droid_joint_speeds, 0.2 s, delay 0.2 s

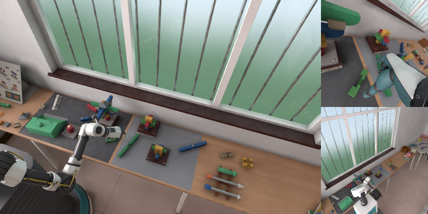R joints 12 22 102 -4 -82 52, 490 -407 75, 9 6 -99, 67 -75 2, 71, tips 15 -12 123, 15 105 124, 6 44 74, -10 41 66, -22 39 60. Torso joints 331. Base. Camera -99 -854 1228, 62 17 -77, 31 -95 4

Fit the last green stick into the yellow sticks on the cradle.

[-0.01, -0.07, 0.03, -0.03, -0.03, 0.10, 0.26, 0.000, 0.000, 0.000, 0.000, 0.000, 0.000, 0.000, 0.000, 0.000, 0.000, 0.000, 0.000, 0.000, 0.000, 0.000, 0.000, 0.000, 0.000, 0.00]
